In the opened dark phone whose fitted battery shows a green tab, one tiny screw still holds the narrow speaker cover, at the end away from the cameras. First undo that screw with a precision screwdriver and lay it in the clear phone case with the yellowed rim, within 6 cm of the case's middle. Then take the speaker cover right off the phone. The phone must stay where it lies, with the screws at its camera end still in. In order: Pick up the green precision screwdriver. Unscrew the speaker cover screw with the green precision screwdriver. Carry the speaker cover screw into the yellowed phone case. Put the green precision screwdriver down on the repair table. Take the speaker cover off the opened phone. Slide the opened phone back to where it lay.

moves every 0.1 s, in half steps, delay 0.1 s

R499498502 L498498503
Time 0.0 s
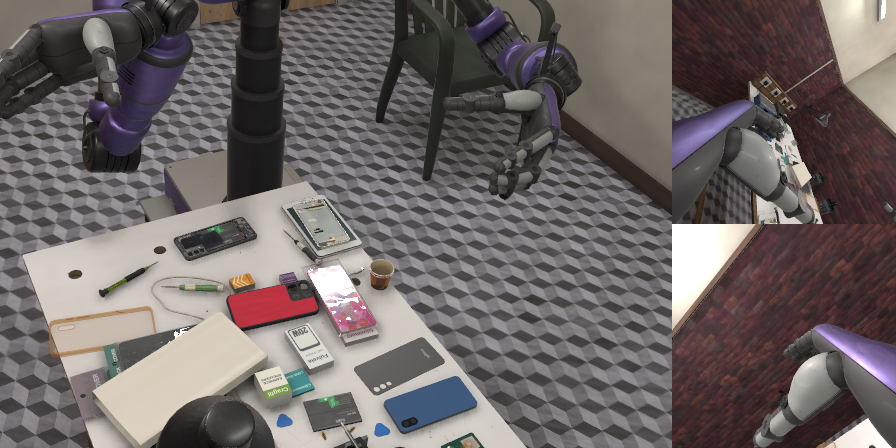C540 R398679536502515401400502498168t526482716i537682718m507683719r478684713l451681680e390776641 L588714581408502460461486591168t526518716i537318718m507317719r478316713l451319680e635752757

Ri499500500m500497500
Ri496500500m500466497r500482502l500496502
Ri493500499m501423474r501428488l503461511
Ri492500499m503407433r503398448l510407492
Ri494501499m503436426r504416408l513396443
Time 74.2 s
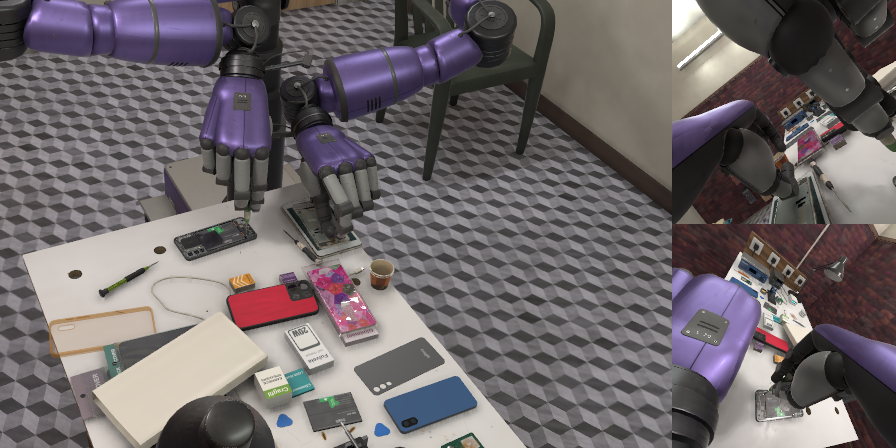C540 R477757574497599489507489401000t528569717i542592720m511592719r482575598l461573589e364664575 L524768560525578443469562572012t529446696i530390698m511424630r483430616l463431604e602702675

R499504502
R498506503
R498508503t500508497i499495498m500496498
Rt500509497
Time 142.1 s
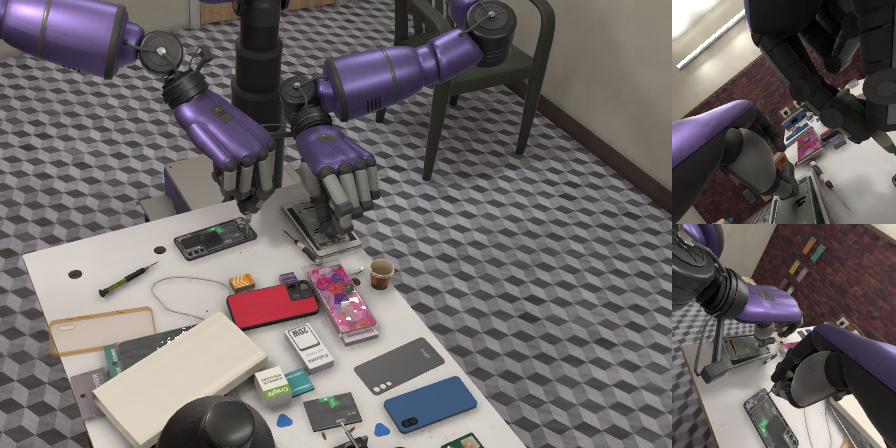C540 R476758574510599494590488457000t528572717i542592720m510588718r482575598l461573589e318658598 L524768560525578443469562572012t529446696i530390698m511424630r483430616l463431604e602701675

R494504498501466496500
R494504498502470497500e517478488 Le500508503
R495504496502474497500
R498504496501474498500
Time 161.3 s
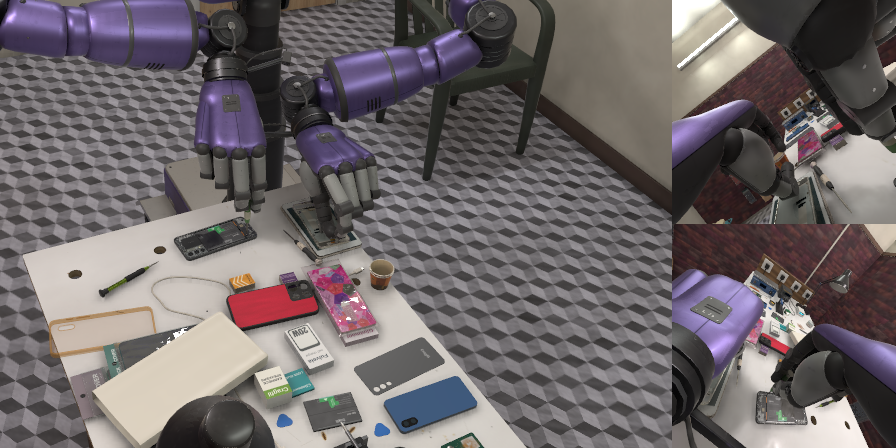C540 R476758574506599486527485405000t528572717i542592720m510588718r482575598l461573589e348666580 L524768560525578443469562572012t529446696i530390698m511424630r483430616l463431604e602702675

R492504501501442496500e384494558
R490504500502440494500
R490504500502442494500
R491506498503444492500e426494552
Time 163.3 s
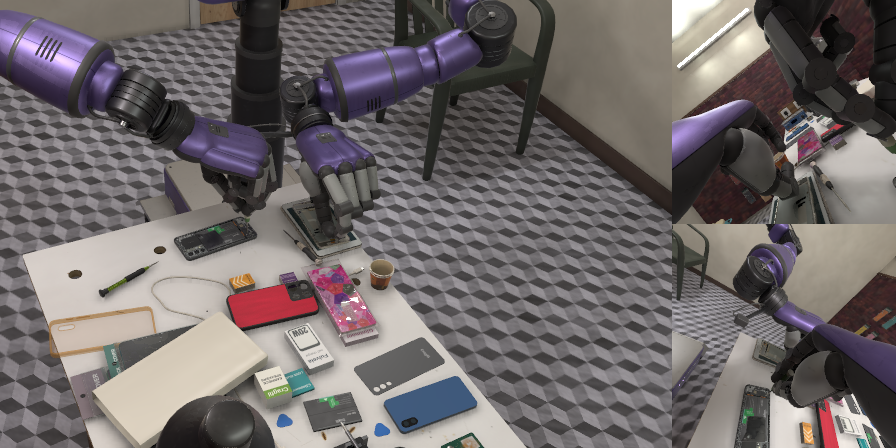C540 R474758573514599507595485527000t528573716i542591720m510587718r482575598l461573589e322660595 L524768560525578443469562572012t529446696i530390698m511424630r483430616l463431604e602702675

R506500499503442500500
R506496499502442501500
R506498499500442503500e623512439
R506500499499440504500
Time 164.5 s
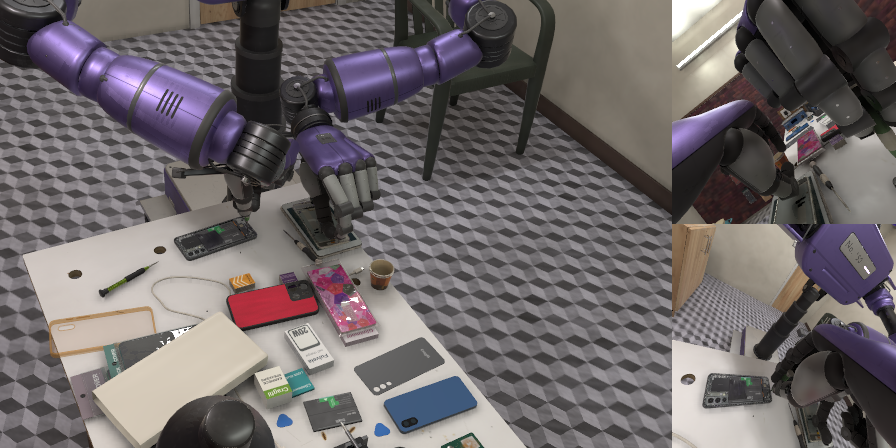C540 R476759572497598517486483597000t528573716i542591720m510587718r482575598l461573589e385663572 L524768560525578443468562572012t529446696i530390698m511424630r483430616l463431604e602702675

R504496505496456505500
R503496502496468505500
R502498504498478503500
R502498504498488503500
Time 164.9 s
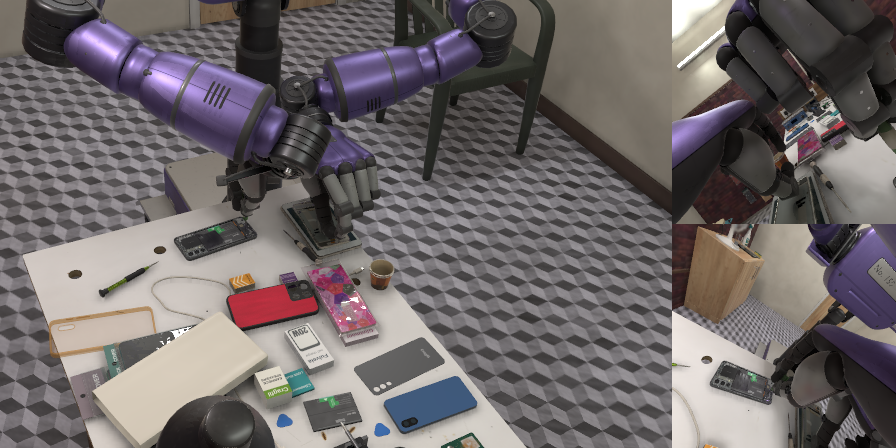C540 R476759572491599514461483591000t528573716i542591720m510587718r482575598l461573589e396662571 L524768560525578443468562572012t529446696i530390698m511424630r483430616l463431604e602702675

hold
R500492503
R499488502500500500500t499504499i499495499m501500500
R499488502
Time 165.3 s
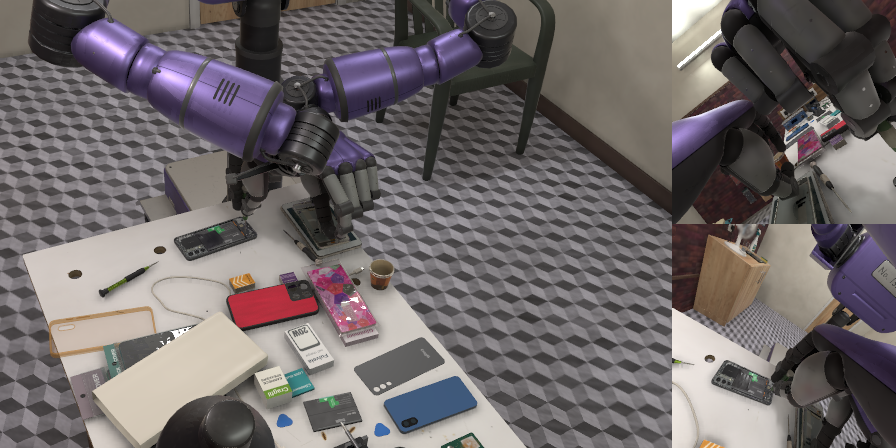C540 R476758572490599513460484590000t528573716i542592720m510588718r482575598l461573589e397662571 L524768560525578443469562572012t529446696i530390698m511424630r483430616l463431604e602702675

R499490502
R499492502i498495498m500499499
R499492502500502500500
R498494503500514500500e513506500
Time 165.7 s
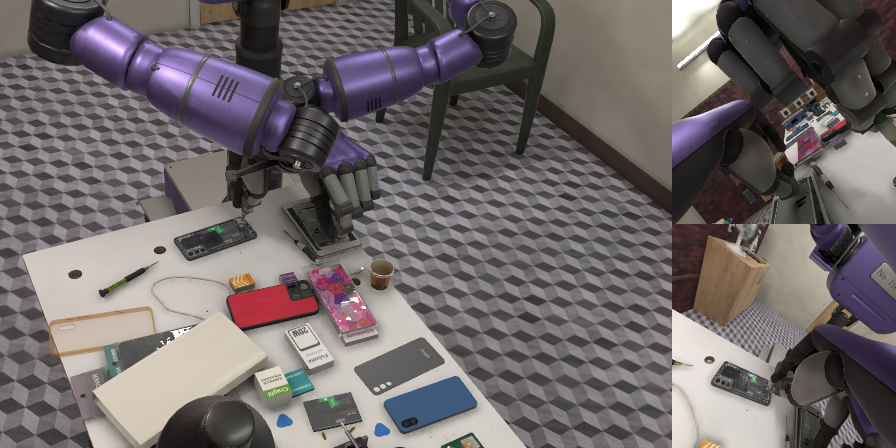C540 R476756572490599514460484590000t528573717i542590720m511588718r482575598l461573589e396661571 L524768560525578443469562572012t529446696i530390698m511424630r483430616l463431604e602702675

R496496502500530500500
R494496501500548500500
R491496498501564498500t499506498i499495498m500497499
R490496500501576496500t500508498
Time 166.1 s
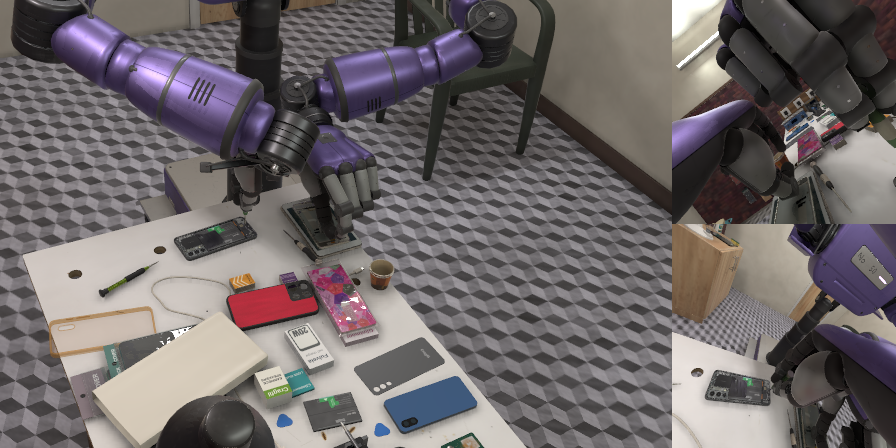C540 R476755572492599515487484598000t528573717i542590719m511589718r482575598l461573589e389661571 L524768560525578443469562572012t529446696i530390698m511424630r483430616l463431604e602702675

R489494502501584496500
R489492502501586496500i498495498e372514527
R489492502502586494500e371506536
R490492503502586491500m500496498e372508544
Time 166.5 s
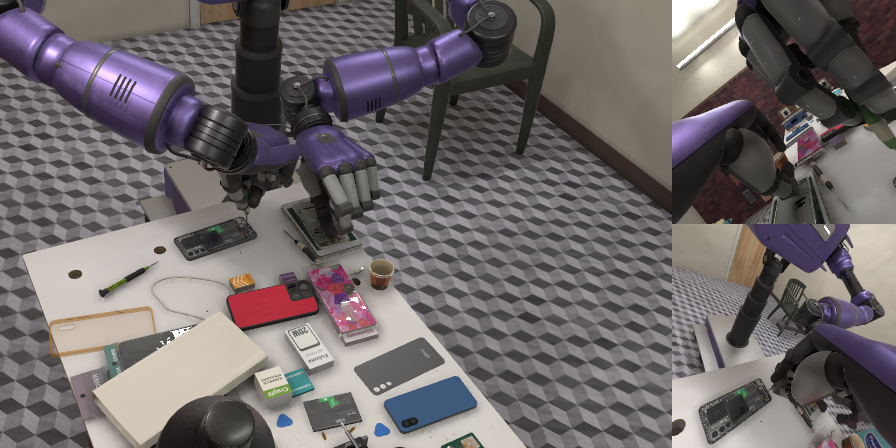C540 R475755572500599515547487587000t528574717i542590719m511589718r482575598l461573589e362662576 L524768560525578443469562572012t529446696i530390698m511424630r483430616l463431604e602702675

R489492504500584493500e373510553
R491492506500582493500e385502557
R494494508499570492500e414502548
R495490506499554492500e440500537
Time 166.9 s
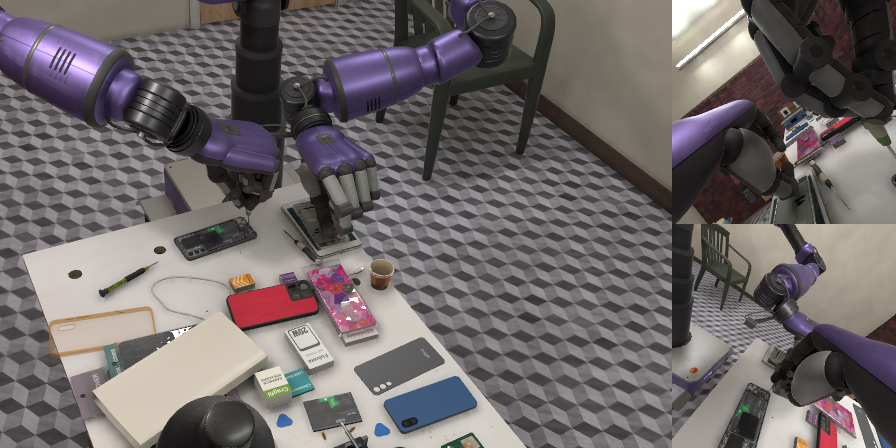C540 R475754572510599510592487537000t528574717i542590719m511589718r482575598l461573589e328659590 L524767560525578443469563571012t529446696i530390698m511424630r483430616l463431604e602701675

R494498508499546494500e457500528
R498496503499546494500e469494522
R495496506500540497500
R497494508498534496500
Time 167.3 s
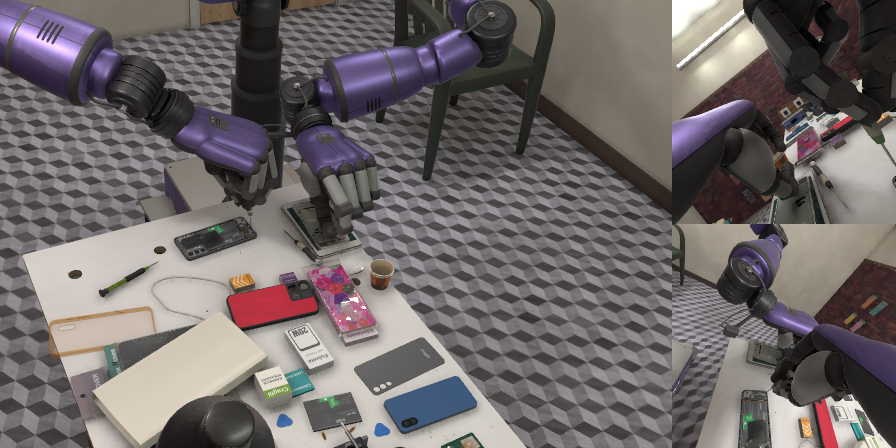C540 R474754573514599506599486503000t528574717i542590719m511589718r482575598l461573589e318657598 L524768560525578443469562572012t529446696i530390698m511424630r483430616l463431604e602702675

R498496506497530498500
R498498506498528499500
R500496507498528499500
R500498510500528500500e507514490
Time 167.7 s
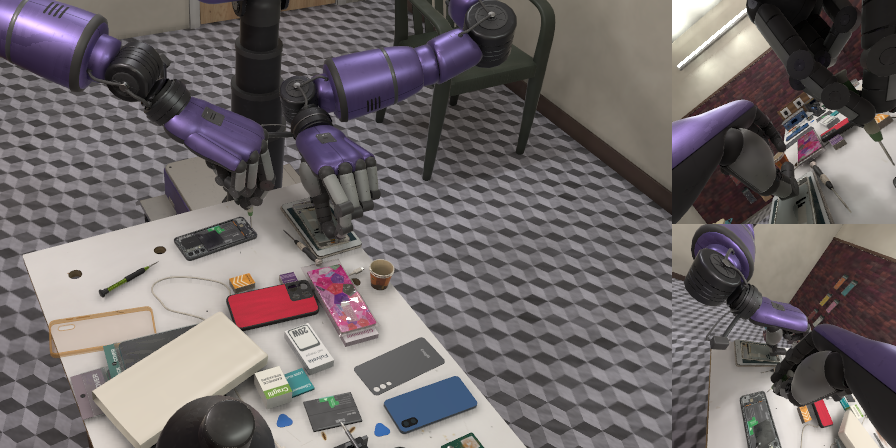C540 R474754573516599502597485479000t528574717i542590719m511589718r482575598l461573589e314656602 L524768560525578443468562572012t529446696i530390698m511424630r483430616l463431604e602701675

R501498508499530502500e510524490 Le502504501
R500500507497532500500
R501500506497534500500e516532485 Le500506503
R501498508498536499500
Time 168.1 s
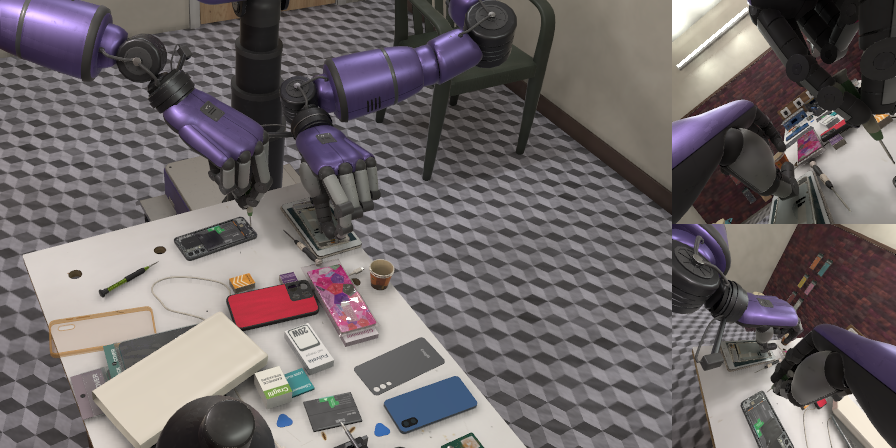C540 R475754573516599498589485458000t528574717i542590719m511589718r482575598l461573589e312660603 L524768560525578443468562572012t529446696i530390698m511424630r483430616l463431604e602701675

R501500506500536500500
R502500504499536502500
R504502505498544503500
R504502508498554503500
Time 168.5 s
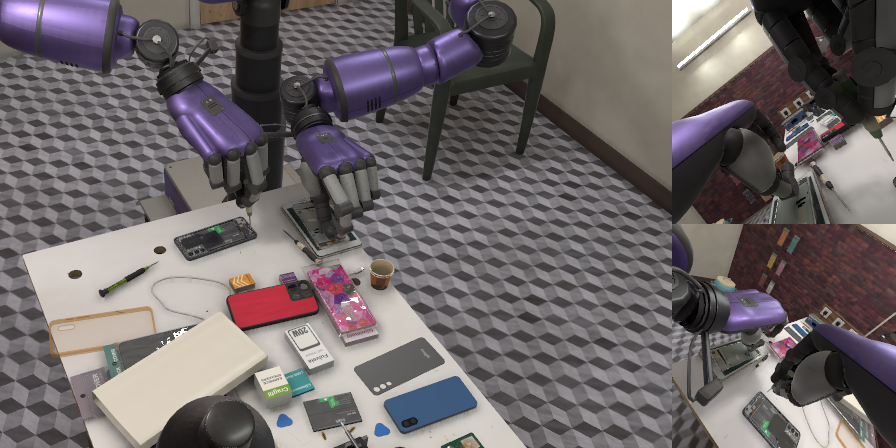C540 R475753574515599494572484433000t528574717i542590719m511589718r482575598l461573589e315665600 L524768560525578443469562572012t529446696i530390698m511424630r483430616l463431604e602702675

R506502509499558504500
R507502508501558506500e628510418
R508502506500560507500e649512417
R506500505500554507500e653504429
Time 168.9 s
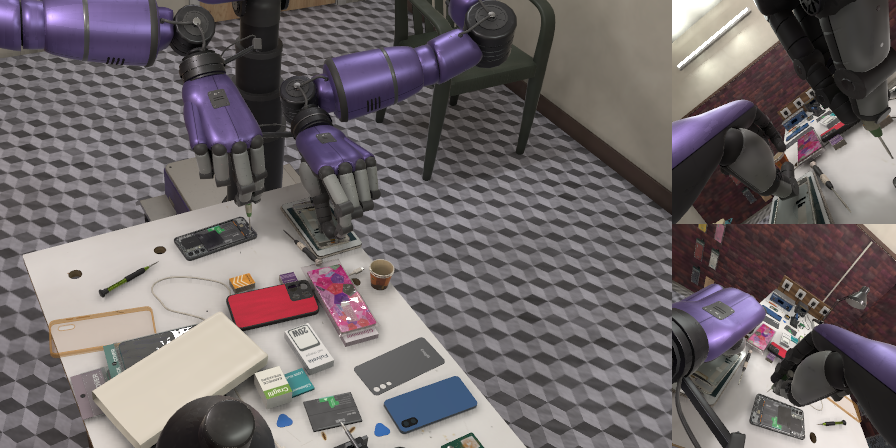C540 R475753574513598487529484406000t528574717i542590719m511589718r482575598l461573589e339670585 L524768560525578443468562572012t529446696i530390698m511424630r483430616l463431604e602702675

R506500505500542510500e632494444
R503500502500528510500e597496463
hold
R499500504500502507500
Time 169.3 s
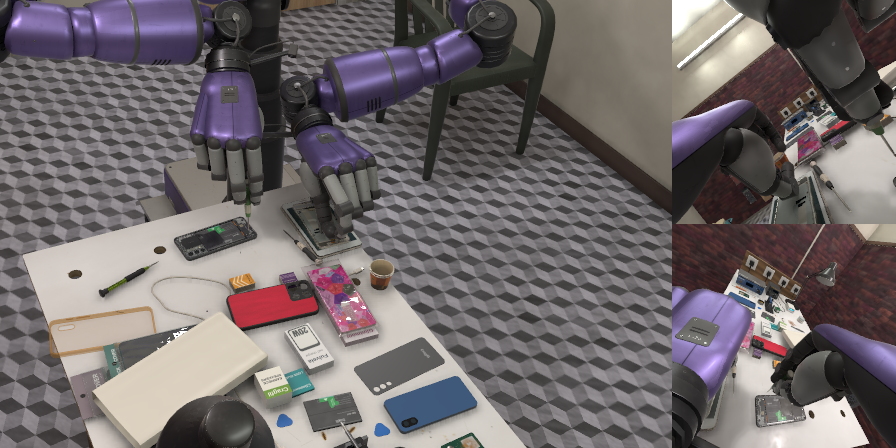C540 R476754574507599484506484401000t528574717i542590719m511589718r482575598l461573589e356669578 L524768560525578443468562572012t529446696i530390698m511424630r483430616l463431604e602702675

hold
R500500503t499504499i498496499m500498500
R498504506
R495510514t499504498m500498499
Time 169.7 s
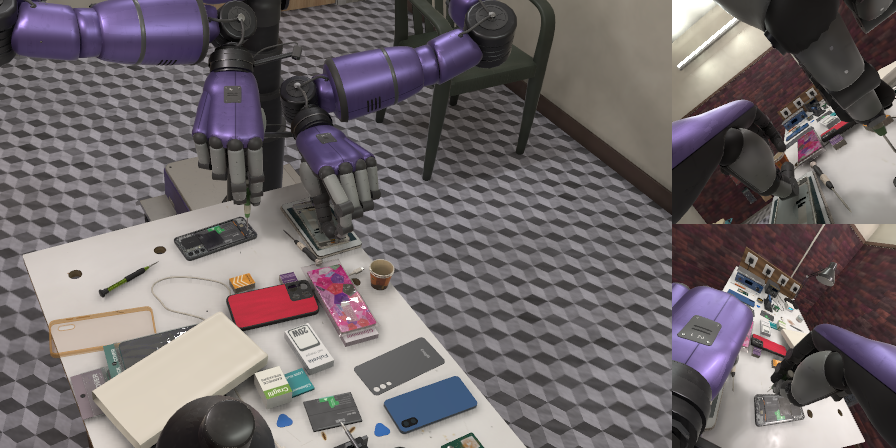C540 R476754575505599484507484402000t528573717i542591720m511589719r482575598l461573589e358669577 L524768560525578443469562572012t529446696i530390698m511424630r483430616l463431604e602702675

R495516516t499505498i498494498m500497498
R498518509500500500500m500497499
R500516503
R500512503
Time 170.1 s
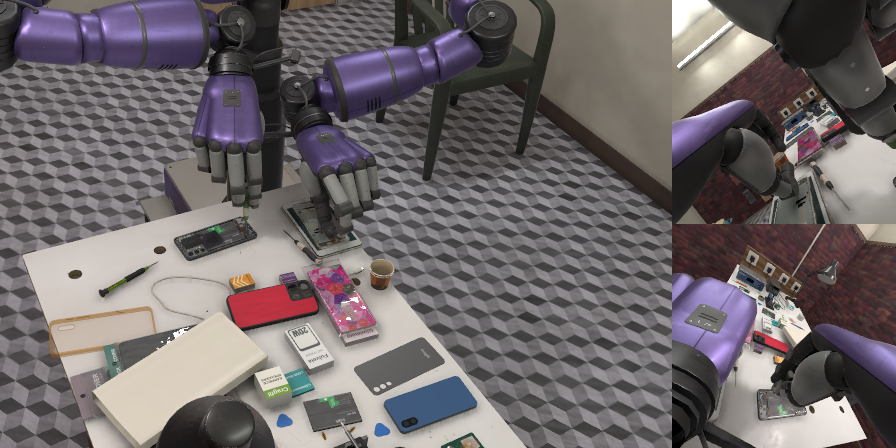C540 R475758576505599484507484402000t528573717i542590720m511588718r482575598l461573589e358671577 L524768560525578443469562572012t529446696i530390698m511424630r483430616l463431604e602702675

R499506504
R499504502
R499504502
R499506502
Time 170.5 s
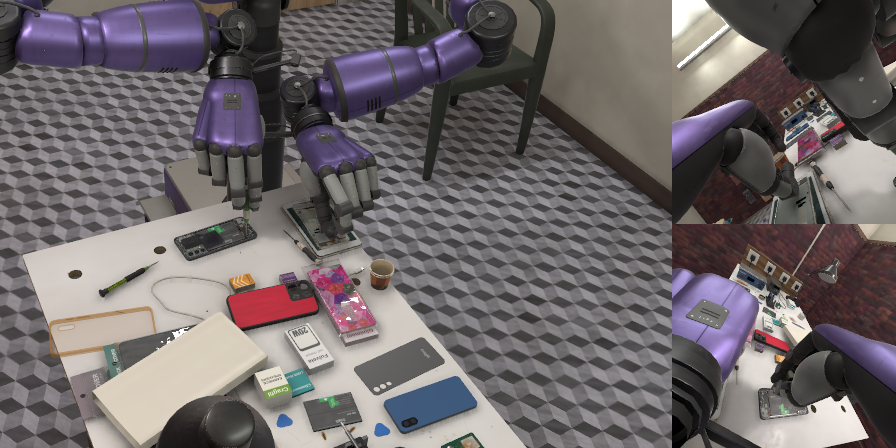C540 R475759576505599484507484402000t528573717i542590720m510588719r482575598l461573589e358673577 L524768560525578443469562572012t529446696i530390698m511424630r483430616l463431604e602702675

R498508503t500508498i498494498m500497499
Rt500509497m500497498
Ri498494498
hold
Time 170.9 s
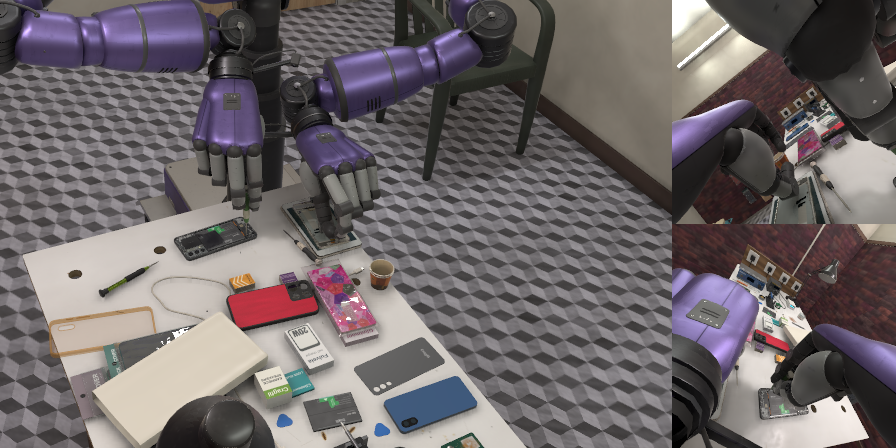C540 R475759576505599484507484402000t528573717i542589720m510587718r482575598l461573589e358673577 L524768560525578443469562572012t529446696i530390698m511424630r483430616l463431604e602702675

hold
R499498502e502492497
R499490502
R499484502
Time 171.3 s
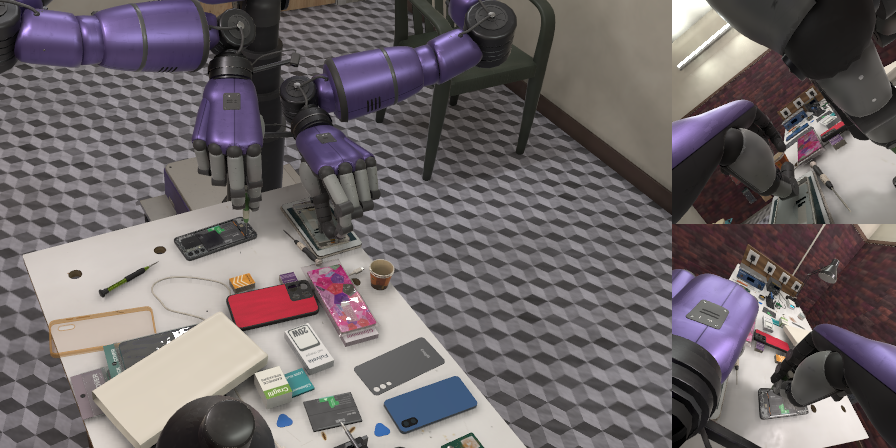C540 R475759576505599484507484402000t528573717i542590720m510588718r482575598l461573589e358672577 L524768560525578443469562572012t529446696i530390698m511424630r483430616l463431604e602702675

R500478500502500501500
R504478495508500503500
R506480489514500505500
R505488494512500504500
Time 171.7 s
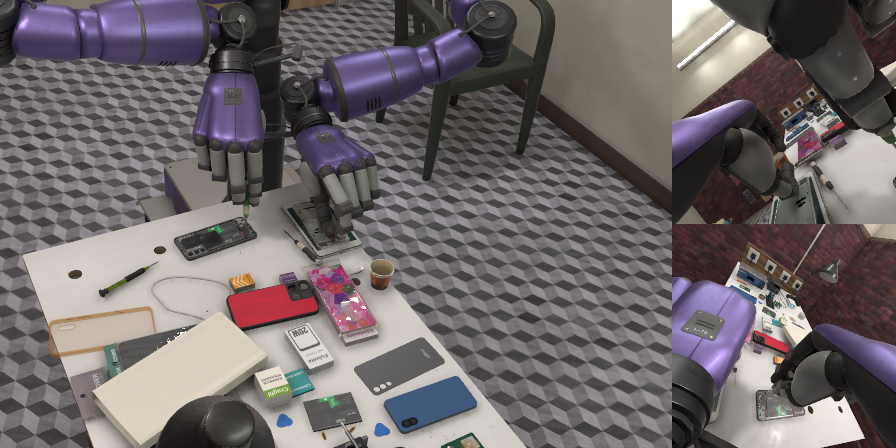C540 R476755576504599488507488401000t528573717i542590720m510588718r482575598l461573589e358669577 L524768560525578443469562572012t529446696i530390698m511424630r483430616l463431604e602702675

hold
R498500503
R498500503
hold
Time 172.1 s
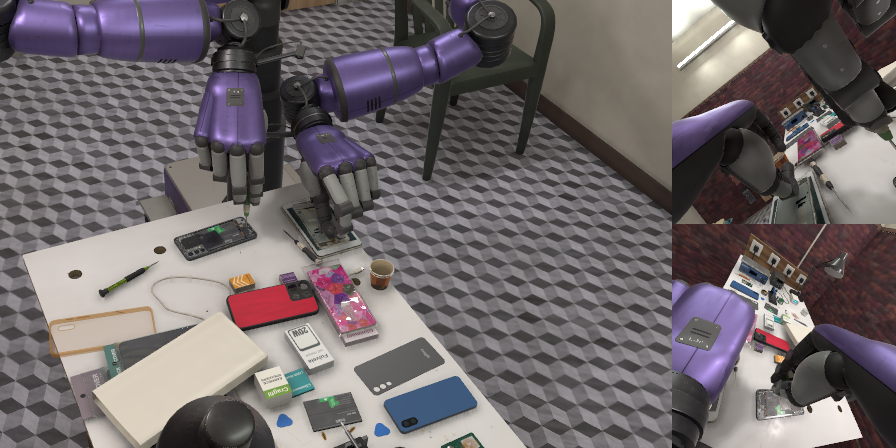C540 R476754575502600492507492401000t528573717i542590720m510588718r482575598l461573589e357667577 L524768560525578443469562572012t529446696i530390698m511424630r483430616l463431604e602702675

hold
R502502504
R502508504
R502512504
R499510504
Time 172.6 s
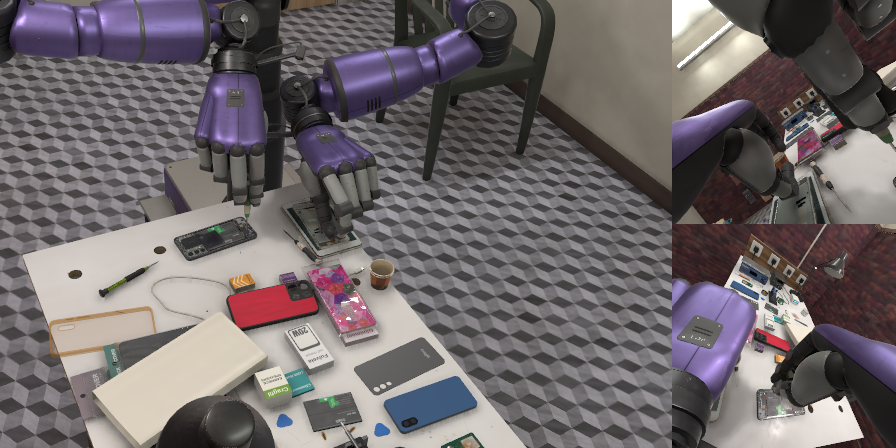C540 R476756575502600492507492401000t528573717i542590720m510588718r482575598l461573589e358669577 L524768560525578443468562572012t529446696i530390698m511424630r483430616l463431604e602702675

R498508503
R499504502
R500502503
hold
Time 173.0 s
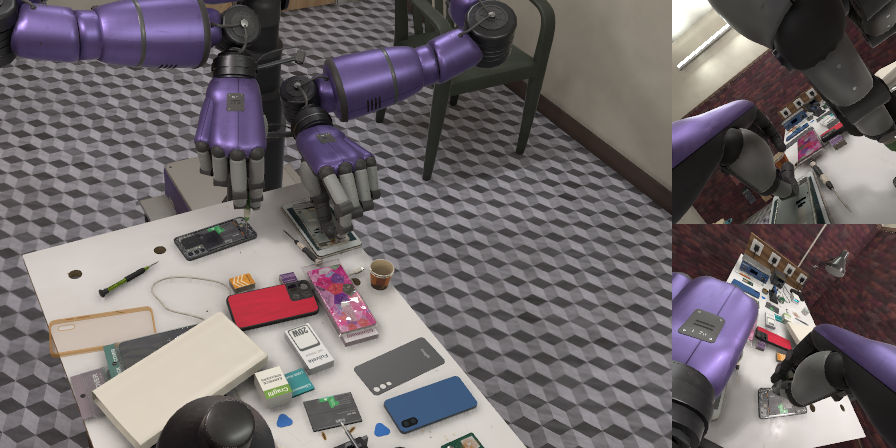C540 R476757575503600492507492401000t528573717i542590720m510588718r482575598l461573589e358670577 L524768560525578443469562572012t529446696i530390698m511424630r483430616l463431604e602702675

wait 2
R499498502
hold
R499496502
hold
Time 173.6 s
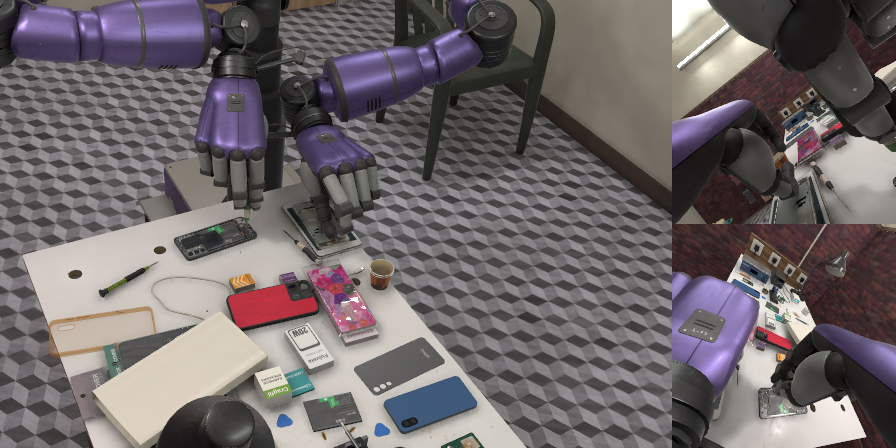C540 R476758575503600492507492401000t528573717i542590720m510588718r482575598l461573589e358670577 L524768560525578443469562572012t529446696i530390698m511424630r483430616l463431604e602702675

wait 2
R499500502
hold
R500502503
R500502503
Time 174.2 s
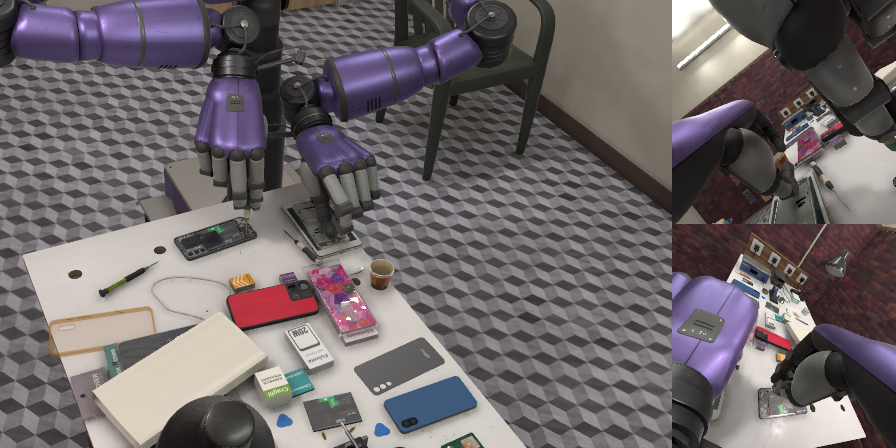C540 R476758575503600492507492401000t528573717i542590720m510588718r482575598l461573589e358670577 L524768560525578443469562572012t529446696i530390698m511424630r483430616l463431604e602702675

R500502503
R499502502
R499502502
R499504502
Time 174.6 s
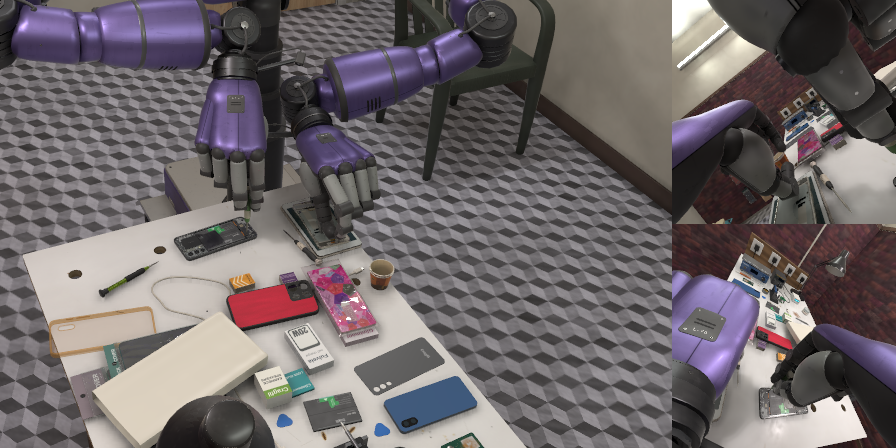C540 R476758575503600492507492401000t528573717i542590720m510588718r482575598l461573589e358670577 L524768560525578443469562572012t529446696i530390698m511424630r483430616l463431604e602702675

hold
hold
R498504503500492500500e489494502
R498504503500482500500
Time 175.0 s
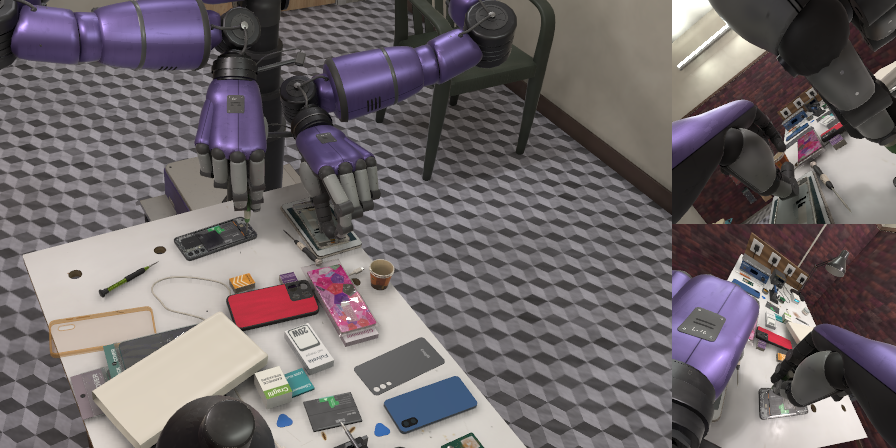C540 R476758575503600492507492401000t528573717i542590720m510588718r482575598l461573589e358670577 L524768560525578443469562572012t529446696i530390698m511424630r483430616l463431604e602702675

R495504504500470500500
R493504502501462498500
R490504500501452498500
R490504500501444496500e397494551
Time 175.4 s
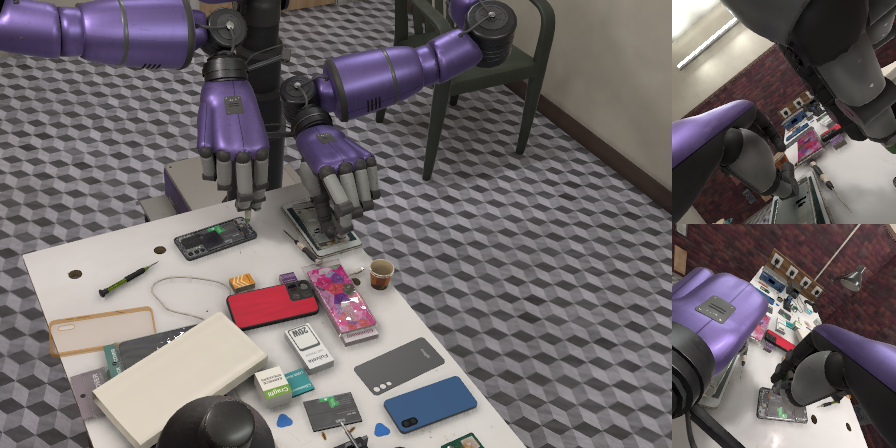C540 R476758575503600492528492404000t528573717i542590720m510587718r482575598l461573589e348668581 L524768560525578443469562572012t529446696i530390698m511424630r483430616l463431604e602702675

R490504500502440494500e398492556
R488504499502440494500e409492555
R490504497502444494500
R490504497502448494500
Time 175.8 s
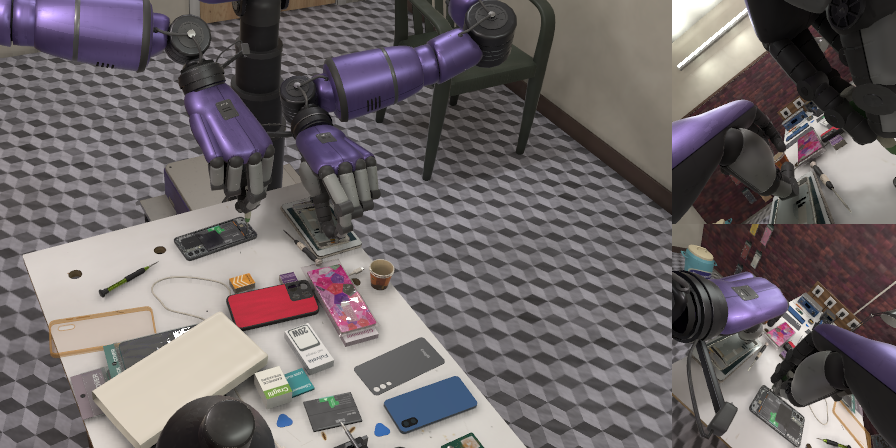C540 R475758575504600495568493427000t528573717i542589720m510587718r482575598l461573589e327664591 L524768560525578443469562572012t529446696i530390698m511424630r483430616l463431604e602702675

R491504496502454494500
R494504495502458494500
R495504496502460494500e496486502
R494504495501464496500
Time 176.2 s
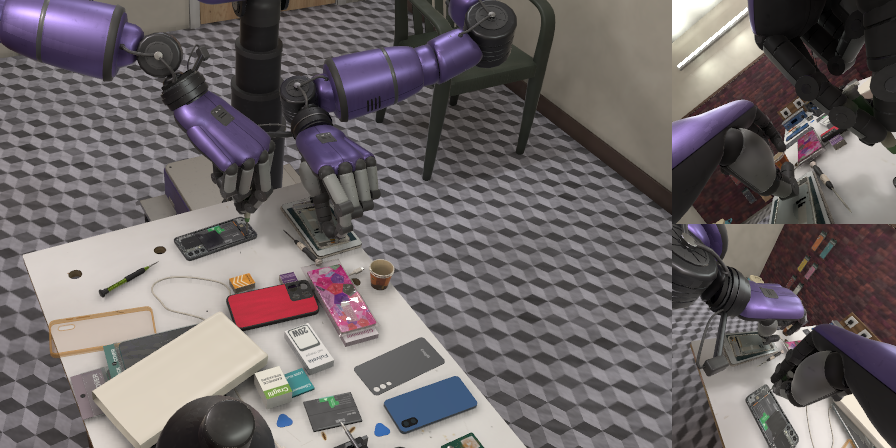C540 R474758575506600498590493458000t528573717i542590720m510587717r482575598l461573589e318662598 L524768560525578443469562572012t529446696i530390698m511424630r483430616l463431604e602702675

R494504495502466497500
R497504498502466497500e524490481
R498504496501466498500
R497504498500466500500e538512473
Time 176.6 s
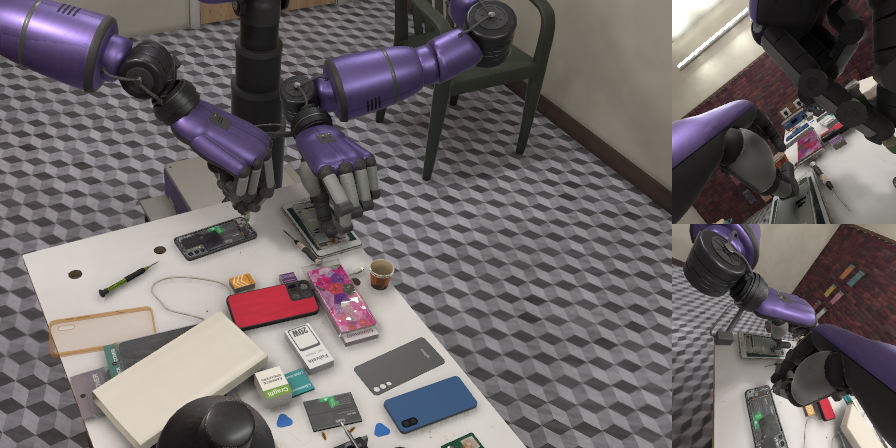C540 R474758574508600501599492489000t528573717i542589720m510587717r482575598l461573589e318658598 L524768560525578443469562572012t529446696i530390698m511424630r483430616l463431604e602702675

R498504499503464500500e536532472
R498504499503462500500
R501504498503456500500
R502504497502450501500
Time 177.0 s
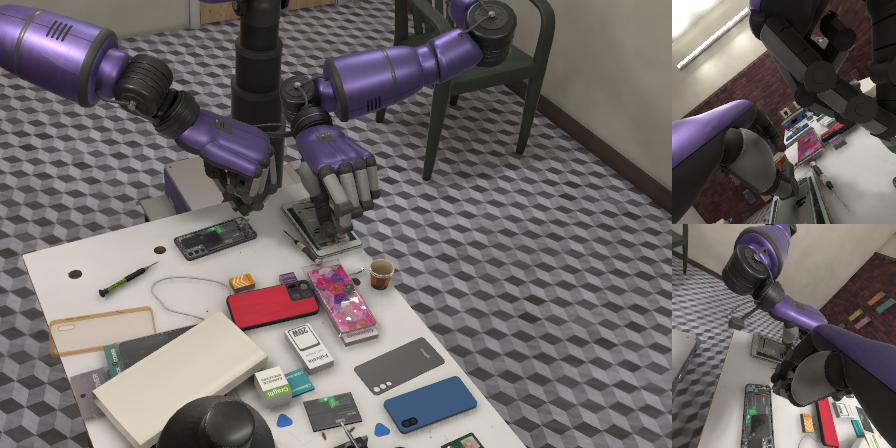C540 R473758573508600503598491519000t528573717i542589720m510587718r482575598l461573589e323663594 L524768560525578443469562572012t529446696i530390698m511424630r483430616l463431604e602702675

R502502497502446501500
R502502497502442501500
R504504498500440503500
R506504499502442504500e615514443
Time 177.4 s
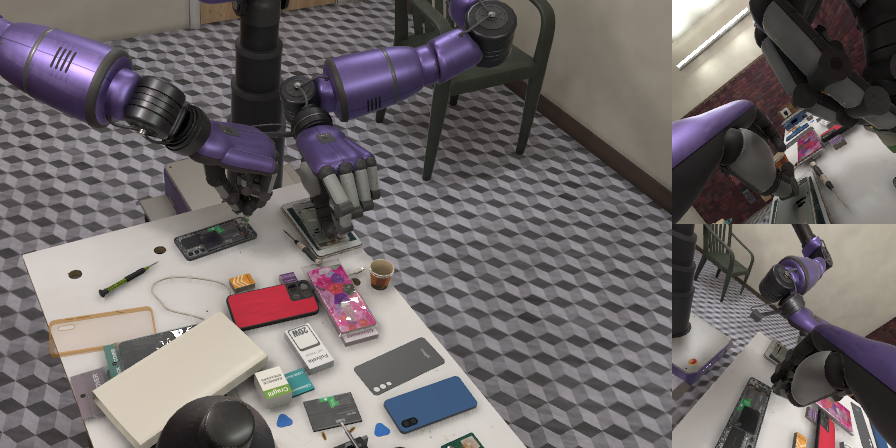C540 R474758572507600506580490559000t528573717i542590720m510587718r482575598l461573589e337667586 L524768560525578443469562572012t529446696i530390698m511424630r483430616l463431604e602702675

R506502499501442506500
R506502499499440504500
R506502502499440504500e628510456
R506502502498440506500
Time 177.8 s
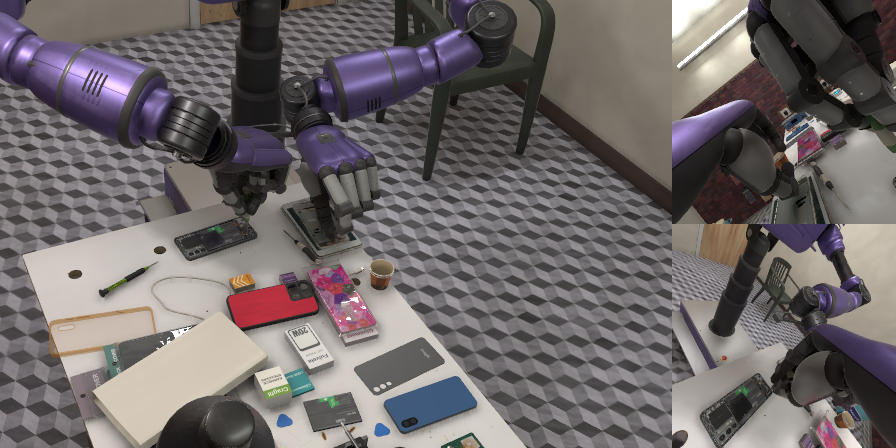C540 R475758571505600508550490586000t528573717i542590720m510587718r482575598l461573589e351669579 L524768560525578443469562572012t529446696i530390698m511424630r483430616l463431604e602702675

R507502500498440506500
R506502502498440506500e630498472
R506502505498440506500e632486476
R506502505496442505500e623490482
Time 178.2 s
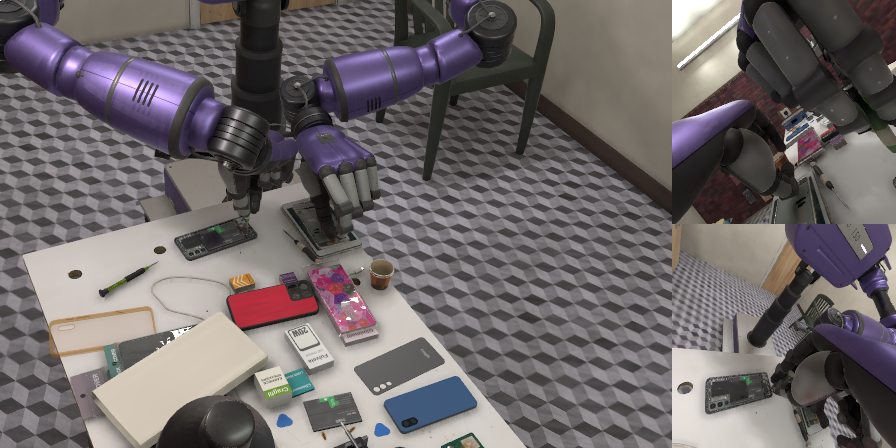C540 R476758570501600509501491600000t528573717i542590720m510587718r482575598l461573589e376667573 L524768560525578443469562572012t529446696i530390698m511424630r483430616l463431604e602702675

R505502504496450505500e603500489
R503502502498458506500
R502502504499468504500
R504502505498478503500
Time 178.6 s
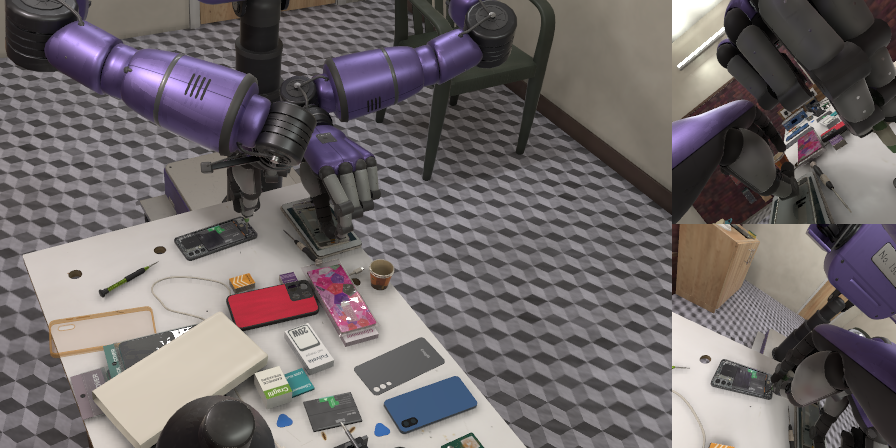C540 R477758571497600508466491593000t528573717i542589720m510587718r482575598l461573589e389666571 L524768560525578443469562572012t529446696i530390698m511424630r483430616l463431604e602702675

hold
hold
R496498502
R496494502
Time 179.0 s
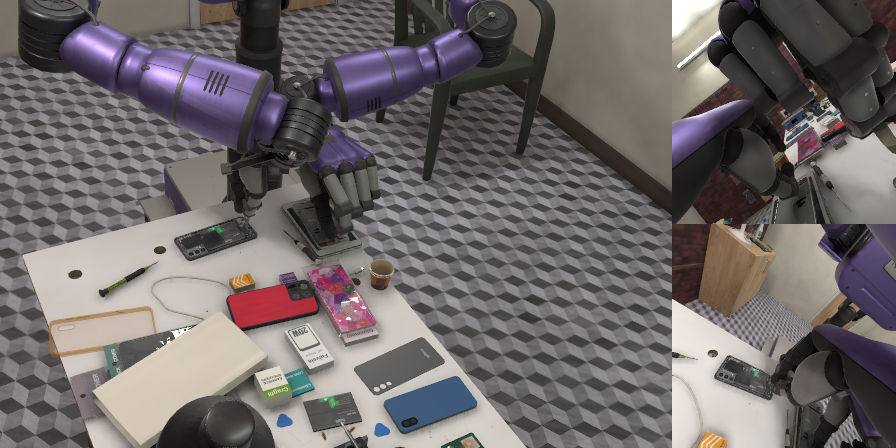C540 R477758571495600507459492591000t528573717i542589720m510587718r482575598l461573589e391665571 L524768560525578443469562572012t529446696i530390698m511424630r483430616l463431604e602702675

R498490503
R499486502
R499488502
R499494502500502500500
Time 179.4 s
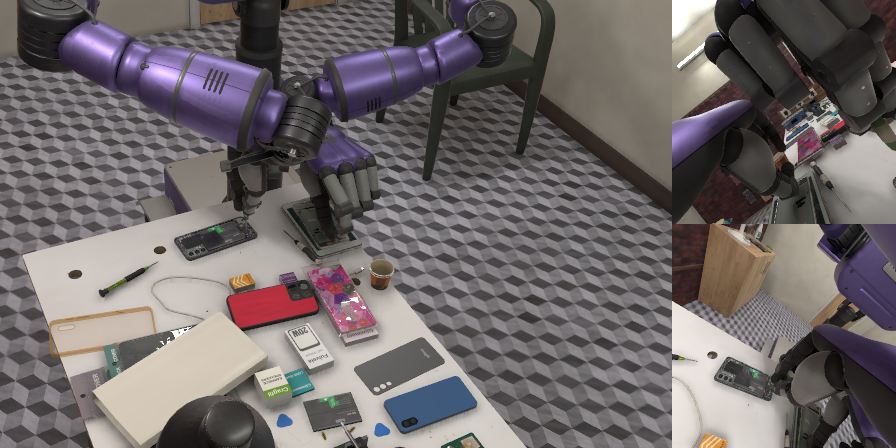C540 R477756571495600507460492591000t528573717i542590720m510587718r482575598l461573589e391664571 L524768560525578443469562572012t529446696i530390698m511424630r483430616l463431604e602702675

R498496503500514500500e510506500
R496496502500532500500
R494494501500550500500
R490496503500564500500
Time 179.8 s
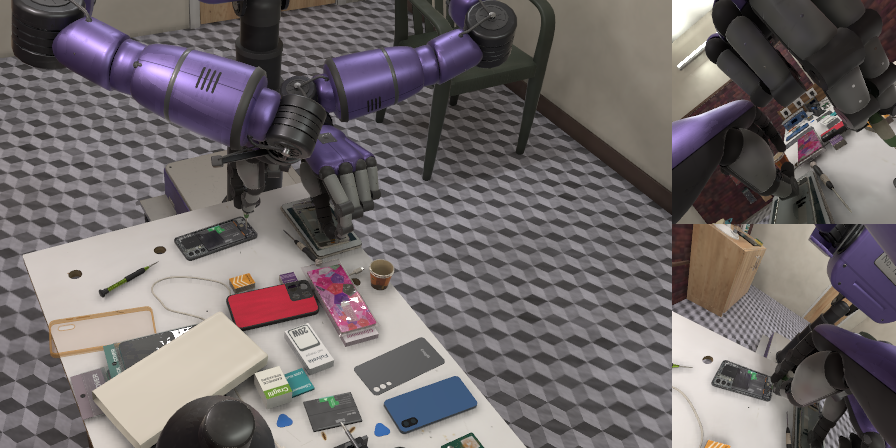C540 R477756571495600507471492595000t528573717i542590720m510587718r482575598l461573589e387664571 L524768560525578443468562572012t529446696i530390698m511424630r483430616l463431604e602702675

R489494502500580497500
R489492504499592494500
R488490506499596494500e370508533
R490490507499594494500e372500542
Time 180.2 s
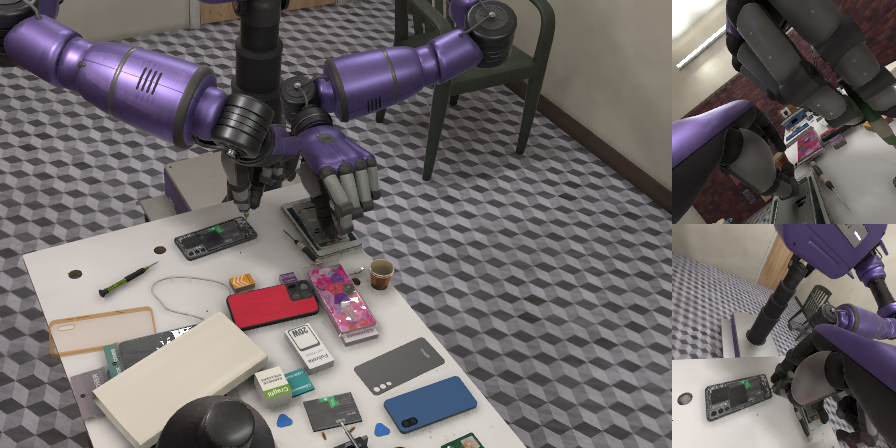C540 R475755571497600506529495596000t528573717i542590720m510587718r482575598l461573589e365666575 L524768560525578443469562572012t529446696i530390698m511424630r483430616l463431604e602702675

R494490505500588493500e388500544
R494492508500580493500e402502544
R494492508500572493500e416500542
R497492508500560493500e440498533
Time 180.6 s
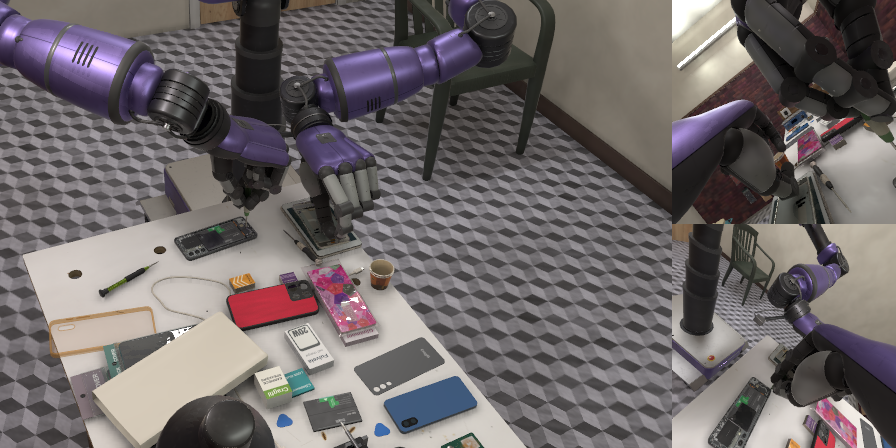C540 R474754572500600505587498550000t528573717i542590720m510587718r482575598l461573589e333662588 L524768560525578443469562572012t529446696i530390698m511424630r483430616l463431604e602702675

R497494508499550494500
R498494506498548496500
R498496509500548497500
R500494507500544497500
